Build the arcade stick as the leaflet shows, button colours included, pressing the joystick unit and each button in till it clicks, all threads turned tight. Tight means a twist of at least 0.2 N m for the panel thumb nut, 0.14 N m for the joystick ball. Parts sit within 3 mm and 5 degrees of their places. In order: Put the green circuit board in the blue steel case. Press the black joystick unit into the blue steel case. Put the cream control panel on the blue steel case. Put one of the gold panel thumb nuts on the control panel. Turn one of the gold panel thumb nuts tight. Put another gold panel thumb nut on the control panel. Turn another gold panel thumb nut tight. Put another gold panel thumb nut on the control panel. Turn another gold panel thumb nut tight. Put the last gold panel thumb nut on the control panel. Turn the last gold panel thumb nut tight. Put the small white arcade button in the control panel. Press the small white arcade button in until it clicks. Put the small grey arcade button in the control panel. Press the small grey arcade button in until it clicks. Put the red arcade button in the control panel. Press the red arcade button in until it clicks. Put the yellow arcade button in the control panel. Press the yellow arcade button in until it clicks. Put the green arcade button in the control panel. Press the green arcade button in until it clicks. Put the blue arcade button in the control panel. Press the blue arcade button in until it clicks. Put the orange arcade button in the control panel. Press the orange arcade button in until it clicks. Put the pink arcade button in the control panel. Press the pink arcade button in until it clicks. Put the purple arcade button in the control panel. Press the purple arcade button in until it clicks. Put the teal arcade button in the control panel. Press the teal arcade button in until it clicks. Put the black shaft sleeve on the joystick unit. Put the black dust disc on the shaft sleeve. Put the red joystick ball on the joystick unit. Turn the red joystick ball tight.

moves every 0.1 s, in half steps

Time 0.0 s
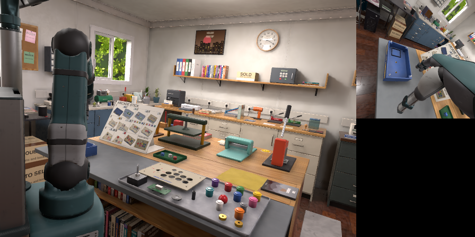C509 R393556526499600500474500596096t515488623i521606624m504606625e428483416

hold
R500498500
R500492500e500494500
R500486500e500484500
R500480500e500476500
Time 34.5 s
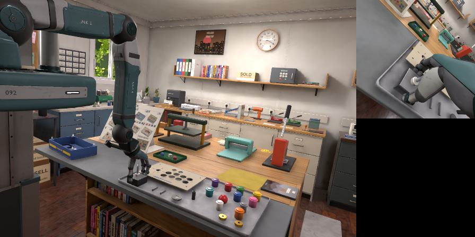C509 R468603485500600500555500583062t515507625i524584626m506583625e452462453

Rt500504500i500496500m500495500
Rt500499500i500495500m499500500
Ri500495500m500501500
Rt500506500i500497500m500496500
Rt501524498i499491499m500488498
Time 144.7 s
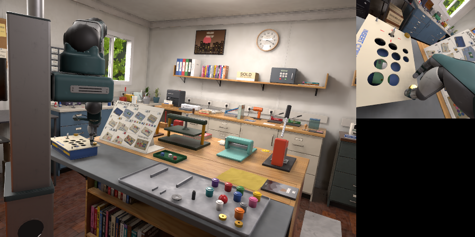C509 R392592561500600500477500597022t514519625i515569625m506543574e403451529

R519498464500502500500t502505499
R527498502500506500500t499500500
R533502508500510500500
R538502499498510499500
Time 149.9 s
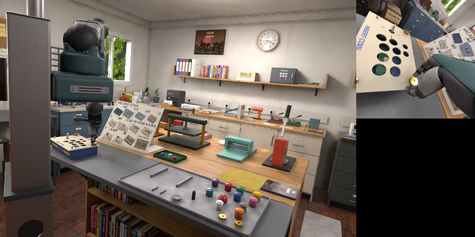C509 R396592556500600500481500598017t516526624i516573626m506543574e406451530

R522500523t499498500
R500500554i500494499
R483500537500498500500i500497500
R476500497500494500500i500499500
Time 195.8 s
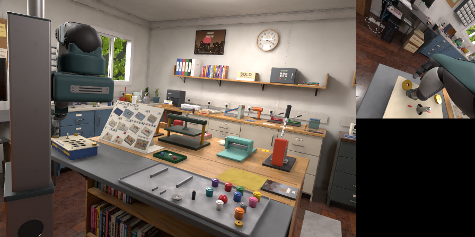C509 R334592578500600500445500584020t511521624i515568625m507544574e376462520

R464498487502494501500t505505500
R490500470500496500500t506507500
R524500449t504509499
R531500474500502500500t501504499
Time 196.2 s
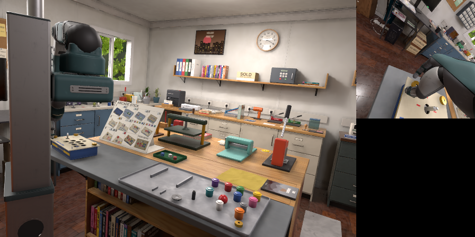C509 R332592570500600500442500582016t517525624i515569625m507544574e374459518

R523500513500504500500t499500500
R529502521500506500500t499498500
R538502513500508500500t499498500
R514500531i500495500
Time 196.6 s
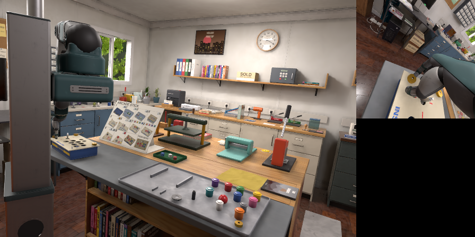C509 R336592573500600501445499583018t516525624i515574626m507544574e376459520

R479498550t499499500i500493499
R472500525500498500500i500497500
R477500487500496500500i501500500
R472500481500494500500t502504500i500501500
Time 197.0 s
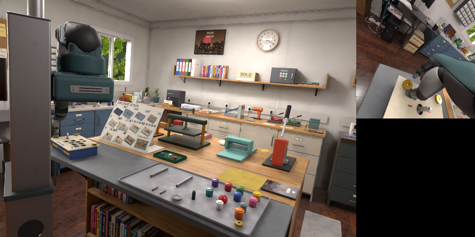C509 R333592577500600500445500583021t512520624i515568625m507544574e375462520

R466498488500494500500t504505500
R490500470t505507500
R521500450t504509499
R531500472t501504499
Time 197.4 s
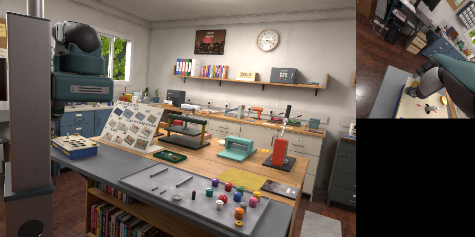C509 R332592570500600500442500582016t516525625i515569625m507544574e373459518

R524498511500504500500t499500500
R529502521500508500500t499498500
R537502515500508500500
R514500531i499495499
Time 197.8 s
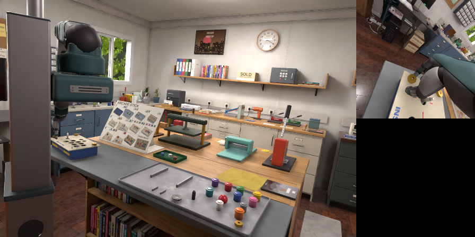C509 R336592573500600500445499584019t516525624i515574626m507544574e376459520

R479498550i500493499
R472500525500498500500i500497500
R479500487500496500500i500500501
R472500481500494500500
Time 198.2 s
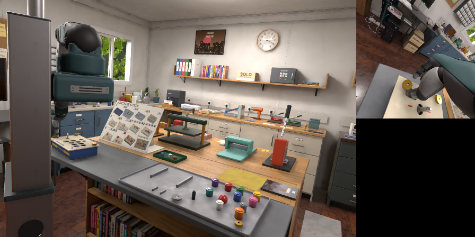C509 R333592577500600500445500583020t512521624i515569625m507544574e375462520

R464500487500494500500t504505500i500501500
R491500468t505507500
R524500449t504509500
R531498474t501504500
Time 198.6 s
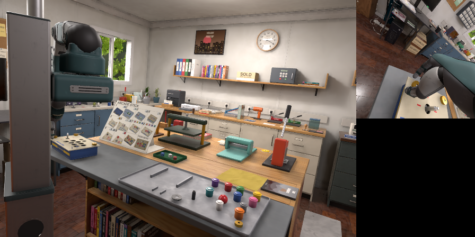C509 R332592570500600500442500582016t516525625i515569625m507544574e373460518

R523498513500504500500t499500500
R529502521500508500500t499498500
R538502513500508500500t499498500i500497500
R512500531i500495499
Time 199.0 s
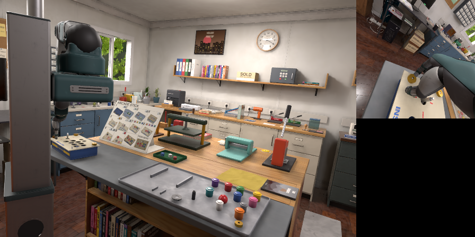C509 R337592573500600500446499584019t516525625i515574626m507544574e376459520

R479500550i500493499
R472500525500498500500
R479500487500496500500i499500500
R472500481500494500500i500501500
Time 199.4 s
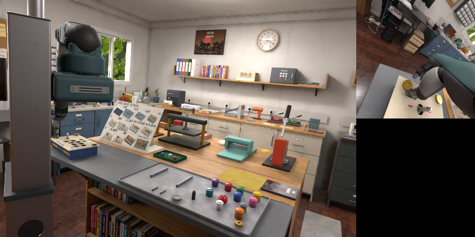C509 R334592578500600500445500584020t512520625i515568625m507544574e375462520

R466498488500494500500t504505499
R491498468t505507499
R521500450t504509498
R531500474t501504499
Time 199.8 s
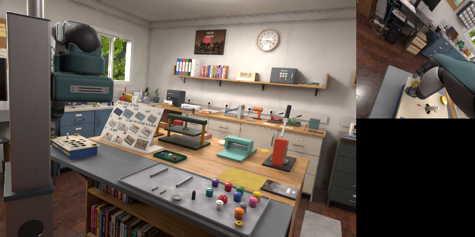C509 R332592570500600500442500582016t516525624i515569625m507544574e373460518

R523500513500504500500t499500500
R530502519500508500500t499498501
R538502513500508500500
R512500531i499495500
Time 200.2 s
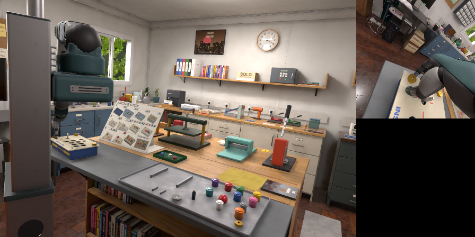C509 R337592573500600500446499584019t516525624i515574626m507544574e376459520

R479500550i500493499
R472500525500498500500i500497500
R479500487500496500500i501500500
R473498479500494500500i500501500
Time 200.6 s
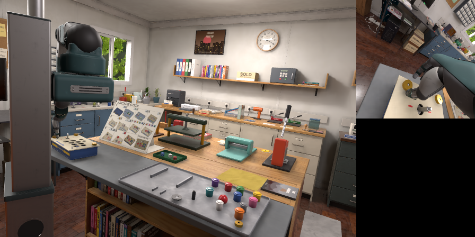C509 R333592577500600500445500583020t511521625i515569625m507544574e375462520

R464498487500494500500t505505500
R490500470
R523500451t504508499
R531500474t501503499
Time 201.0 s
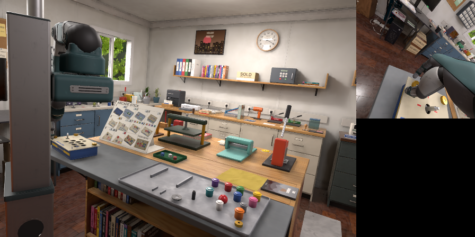C509 R332592570500600500442500582016t516525625i515569625m507544574e373460518

R523498513500504500500t499500500
R530502519500508500500
R538502513500508500500
R514500531t499499500i499495500
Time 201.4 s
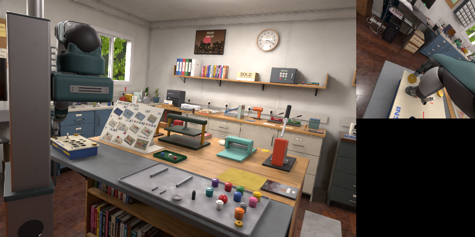C509 R337592573499600500446499584019t515525625i515575626m507544574e376459520

R479498550i500492499
R470500524500498500500i500497500
R477500485500496500500i501500500
R473498479500494500500t503504500i500501500
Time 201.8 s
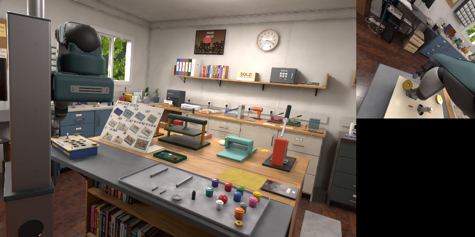C509 R334592578500600500445500584020t511521625i515568625m507544574e375462520

R466500490500494500500t506505500i500501500
R481500486t506506499
R505500476t505509499
R525500487500502500500t501504499
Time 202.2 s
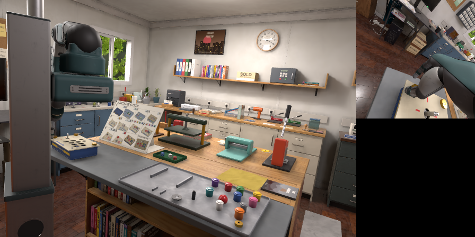C509 R330593573500600500442500582016t517525624i515569625m507544574e373461519

R529498507500504500500t499500500
R518498510500504500500t498498500
R507500506
R502500501
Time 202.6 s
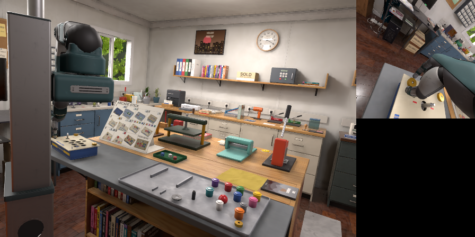C509 R334592574500600500444500583016t516525624i515569625m507544574e375461520

hold
hold
hold
R498498499508486494500t500497500i500503500
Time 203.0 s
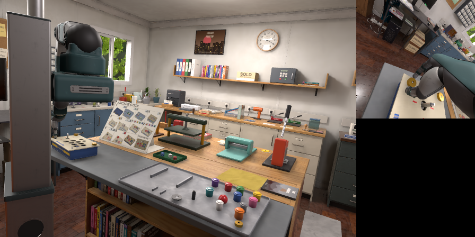C509 R334592574500600500444500583017t516524624i515569625m507544574e375461520

R498494499519472487500
R497496497520466483500
R497500495518466482500t500501500i500499500
R497502495520466483500t500507499i501492499m500500499
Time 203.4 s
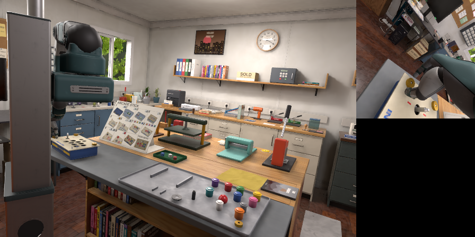C509 R334592574510598514427497568021t515522624i515572626m507544574e374460519

R497502495519468485500t500501500i500499500m499500500
R499504496514480489500t500510498i501490498m500500499
R501506498t500499500i500502500m500500501
Rt500498501
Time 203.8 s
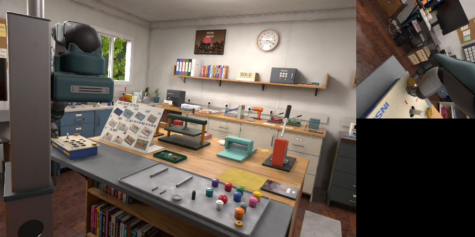C509 R334592574514596526417497556012t515528623i516565625m506544574e373461519

Rt500496501i499505501
Ri499502501
hold
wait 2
Rt500505500i500493499
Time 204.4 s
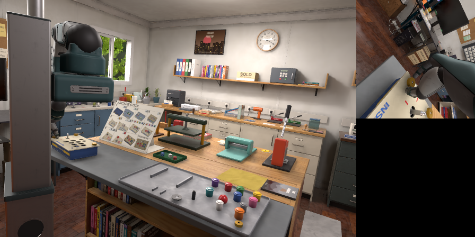C509 R334593574514596526417497556017t515524624i515570626m507544575e373461519

hold
R498500499498502501500t500505500i500493500
Rt501500500i500499500
R500500500499502502500t502514496i502487496m500500498
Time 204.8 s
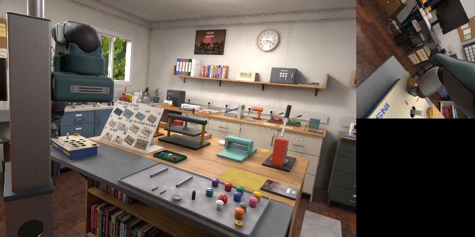C509 R333593574514596525418497557012t514527625i515564626m507544575e373461519

R500500500499502502500t504528489i505473488m500500497
R500500500498504501500t505538482i507465481m500500497
R500498500494510505500t505537483m500500497
R500498500489516507500i506465482m500500497
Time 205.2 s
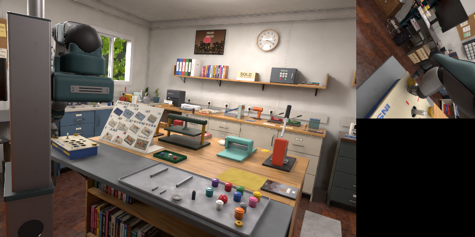C509 R334593574513597522420497560008t513530624i517562625m507544571e373461519

R501498502489520509500t508537483i506466482m500500497
R501498502488520511500m500500497
R501498502488520511500
R503498503489520509500m500500497
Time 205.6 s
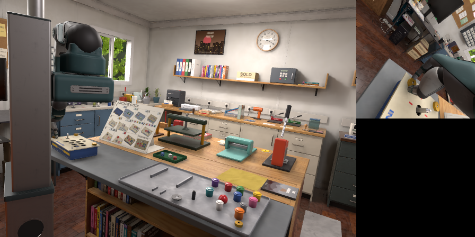C509 R333593574508599512430497571008t511530624i516562625m507544568e374461519

R503498503491518510500
R503498503493518510500t510537483m500500497
R503498503492520512500
R501498502492520512500t511537483m500501498
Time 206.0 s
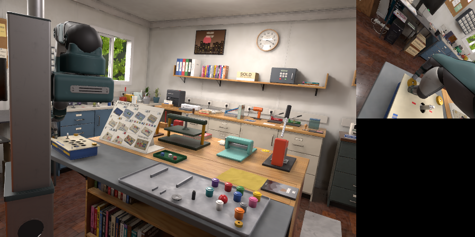C509 R333593574501600504440497580008t511530624i516562625m507544565e375461520

R501498502493518510500
R503498503493516510500
R503498503495516511500t512538482i506467483m500500499
R502498501495516511500
